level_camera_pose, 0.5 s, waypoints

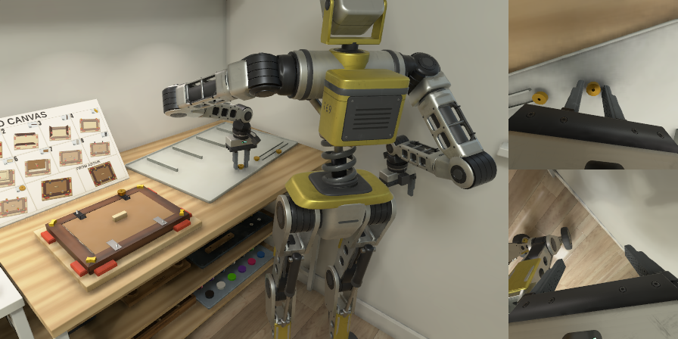R 535 652 1073, 20 98 3, 93 -20 31, 110. L -30 616 1221, 0 100 0, -89 0 -45, 34. Base. Camera 637, 2 46 89, 100 -4 0
R634663518520598503593480531110 L493654555500600500411500455034 B500500500

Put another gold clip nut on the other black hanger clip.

L493654555500600500411500455000
